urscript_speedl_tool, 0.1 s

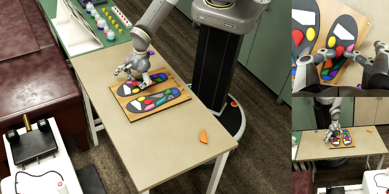R -53 952 1014, -12 99 1, -72 -9 69, 19, tips 0 -24 158, 30 106 171, 0 19 160, -30 105 170. Base. Camera 986, 0 72 69, 100 1 0

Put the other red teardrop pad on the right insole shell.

speedl(in_tool([-0.013, 0.000, 0.033, -0.32, -0.08, 0.14]), a=5)
rq_move(247)
set_thumb([0.000, 0.000, 0.000])
set_index([0.000, 0.000, 0.000])
set_middle([0.000, 0.000, 0.000])
set_ring([0.000, 0.000, 0.000])
set_base([0.000, 0.000, 0.00])
